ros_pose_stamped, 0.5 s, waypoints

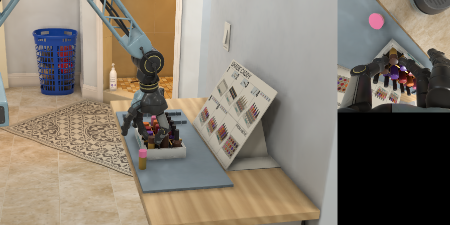R 619 -181 85, 12 14 -98, -53 85 5, 24, tips 0 -25 176, 30 96 176, 0 22 178, -30 99 175. Camera 105 -1649 738, 34 88 -34, 94 -35 4
pose: {position: {x: 0.6186, y: -0.1805, z: 0.0847}, orientation: {x: -0.270, y: 0.958, z: 0.050, w: 0.078}}
gripper: {position: 0.0239}
thumb: {thumb_x: 0.0000, thumb_y: -0.0248, thumb_z: 0.1756}
index: {index_x: 0.0303, index_y: 0.0959, index_z: 0.1756}
middle: {middle_x: 0.0000, middle_y: 0.0224, middle_z: 0.1777}
ring: {ring_x: -0.0303, ring_y: 0.0988, ring_z: 0.1751}

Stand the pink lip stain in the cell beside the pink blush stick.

pose: {position: {x: 0.5960, y: -0.2099, z: 0.1173}, orientation: {x: -0.190, y: 0.977, z: 0.043, w: 0.082}}
gripper: {position: 0.0318}
thumb: {thumb_x: 0.0000, thumb_y: -0.0288, thumb_z: 0.1756}
index: {index_x: 0.0303, index_y: 0.1150, index_z: 0.1644}
middle: {middle_x: 0.0000, middle_y: 0.0266, middle_z: 0.1777}
ring: {ring_x: -0.0303, ring_y: 0.1195, ring_z: 0.1609}
